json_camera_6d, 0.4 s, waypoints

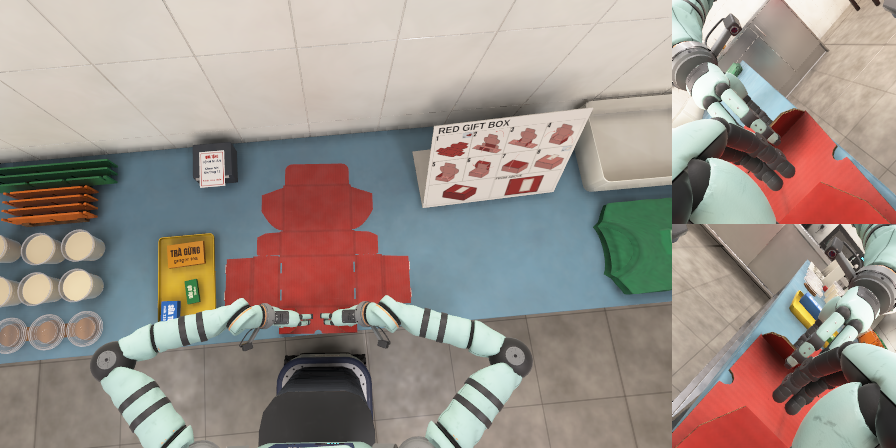R 2 270 1108, -20 21 96, -98 -3 -20, 44, tips 13 11 104, 18 67 106, 3 67 105. L -109 274 1108, 21 21 96, -98 6 20, 44, tips 12 -11 105, 18 -68 106, 3 -68 105. Base. Camera 1990, 0 -21 -98
{"right": {"position": [0.002, 0.270, 1.108], "rotation": [0.019, 0.977, -0.214, -0.979, -0.025, -0.202], "gripper": 0.044, "thumb": [0.013, 0.011, 0.104], "index": [0.018, 0.067, 0.106], "middle": [0.003, 0.067, 0.105]}, "left": {"position": [-0.109, 0.274, 1.108], "rotation": [0.014, 0.976, -0.216, -0.978, 0.058, 0.201], "gripper": 0.044, "thumb": [0.012, -0.011, 0.105], "index": [0.018, -0.068, 0.106], "middle": [0.003, -0.068, 0.105]}, "base": [0.000, 0.000, 0.000]}

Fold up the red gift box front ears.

{"right": {"position": [0.003, 0.275, 1.129], "rotation": [0.014, 0.978, -0.207, -0.966, -0.040, -0.254], "gripper": 0.043, "thumb": [0.013, 0.012, 0.105], "index": [0.018, 0.066, 0.105], "middle": [0.003, 0.067, 0.105]}, "left": {"position": [-0.110, 0.278, 1.129], "rotation": [0.013, 0.977, -0.211, -0.965, 0.068, 0.255], "gripper": 0.043, "thumb": [0.013, -0.012, 0.104], "index": [0.018, -0.068, 0.106], "middle": [0.003, -0.068, 0.105]}, "base": [0.000, 0.000, 0.000]}
